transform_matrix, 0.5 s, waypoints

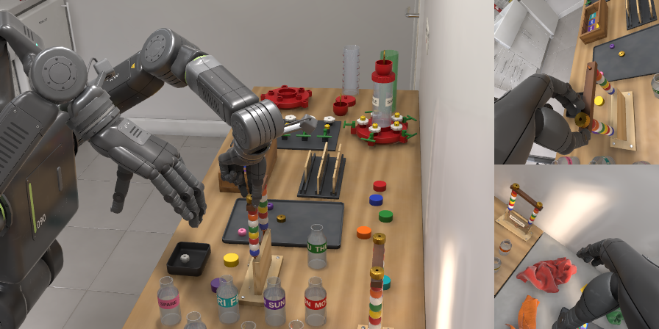R 437 -303 432, 0 0 -100, 100 0 0, 96, tips 15 -12 123, 21 106 124, 4 106 125, -13 107 122, -28 104 102. L 488 65 247, 0 0 -100, 50 -87 0, 29, tips 15 -25 125, 24 -69 126, 6 -69 126, -10 -40 66, -22 -39 59. Base. Camera 745 -1081 914, -20 87 -46, 98 20 -5
right matrix: -0.001 1.000 0.000 0.437 1.000 0.001 -0.001 -0.303 -0.001 0.000 -1.000 0.432; gripper: 0.096; thumb: 0.015 -0.012 0.123; index: 0.021 0.106 0.124; middle: 0.004 0.106 0.125; ring: -0.013 0.107 0.122; little: -0.028 0.104 0.102
left matrix: 0.867 0.499 0.002 0.488 0.498 -0.867 0.004 0.065 0.004 -0.002 -1.000 0.247; gripper: 0.029; thumb: 0.015 -0.025 0.125; index: 0.024 -0.069 0.126; middle: 0.006 -0.069 0.126; ring: -0.010 -0.040 0.066; little: -0.022 -0.039 0.059
base: 0.000 0.000 0.000

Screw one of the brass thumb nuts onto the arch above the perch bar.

right matrix: 0.000 1.000 -0.001 0.437 1.000 0.000 -0.002 -0.303 -0.002 -0.001 -1.000 0.432
left matrix: 0.868 0.497 0.002 0.488 0.497 -0.868 0.003 0.065 0.003 -0.001 -1.000 0.246; gripper: 0.016; thumb: 0.015 -0.031 0.125; index: 0.024 -0.060 0.126; middle: 0.006 -0.063 0.126; little: -0.021 -0.039 0.059
